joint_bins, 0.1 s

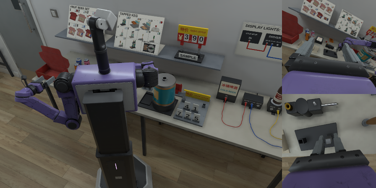R joints 67 7 86 83 16 102 71, 497 37 873, 32 -13 -94, -37 -93 0, 32. L joints -8 -4 -90 138 62 133 -83, 245 428 1155, 90 -43 -7, -40 -89 21, 94. Torso joints 832. Base. Camera -895 -188 1977, 75 0 -66, -4 -100 -4

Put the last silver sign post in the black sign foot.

129 128 128 129 129 129 127 87 128 128 128 128 128 128 128 255 128 128 128 128
